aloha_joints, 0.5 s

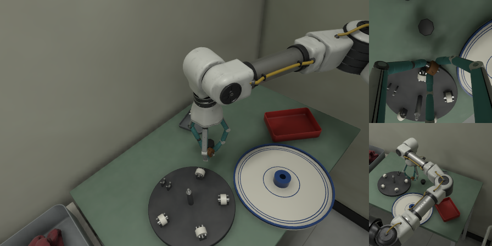R joints 108 23 -90 95 99 -93 -112, 632 -18 83, 1 1 -100, -100 -6 -1, 24, tips 0 -16 197, 18 8 199, -18 8 198. Torso joints 245. Base. Camera 321 304 667, 55 -44 -71, -70 -70 -11
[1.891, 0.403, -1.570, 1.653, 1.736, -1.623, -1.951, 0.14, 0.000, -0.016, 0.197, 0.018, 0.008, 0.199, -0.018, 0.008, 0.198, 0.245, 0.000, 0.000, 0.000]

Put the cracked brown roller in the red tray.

[1.906, 0.752, -1.577, 1.937, 1.749, -1.642, -1.953, 0.05, 0.000, -0.012, 0.196, 0.005, 0.003, 0.195, -0.005, 0.004, 0.194, 0.245, 0.000, 0.000, 0.000]
